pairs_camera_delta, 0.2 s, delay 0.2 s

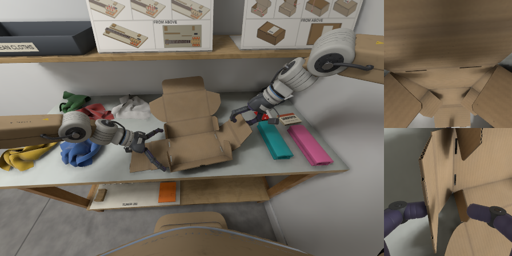R 191 -20 523, -39 51 76, -92 -14 -38, 40, tips 0 -29 130, 0 28 131. L -121 91 565, 73 33 60, -18 -75 64, 126, tips 0 98 129, 0 -96 133. Base. Head -3 49. Camera 1307, 0 -66 -76

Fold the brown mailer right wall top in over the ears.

R: position x=-47 y=-8 z=-22 rotation rx=+3.8 ry=+1.0 rz=-12.4 grip=+26 thumb thumb_x=+0 thumb_y=-13 thumb_z=+13 index index_x=+0 index_y=+15 index_z=+15 | L: position x=+3 y=+12 z=+8 rotation rx=-1.0 ry=-2.6 rz=+0.9 thumb thumb_x=+0 thumb_y=+3 thumb_z=-3 index index_x=+0 index_y=-6 index_z=-5 | base forward=+0 left=+0 turn_left=+0.0
